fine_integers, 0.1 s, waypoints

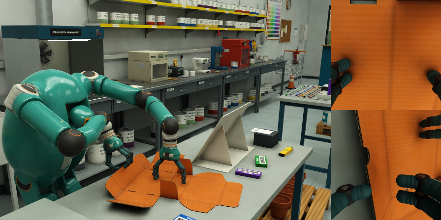R 372 -47 862, 45 -1 -89, 89 -2 45, 31, tips 0 -27 129, 12 21 131, -12 21 131. L 555 26 818, -2 0 -100, 100 -1 -2, 109, tips 0 68 145, 12 -58 147, -12 -57 147. Base. Camera 990 -1254 1438, -33 92 -23, 94 34 1
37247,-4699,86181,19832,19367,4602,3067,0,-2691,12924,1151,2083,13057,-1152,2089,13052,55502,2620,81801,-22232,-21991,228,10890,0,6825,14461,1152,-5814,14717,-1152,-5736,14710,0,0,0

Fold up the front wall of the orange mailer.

40408,-4629,87181,20170,19368,4320,1802,0,-1392,12632,1152,2075,13107,-1151,2075,13107,55125,2486,80001,-22363,-22051,-54,10756,0,6268,14611,1152,-6266,14769,-1152,-6238,14762,37,-60,4
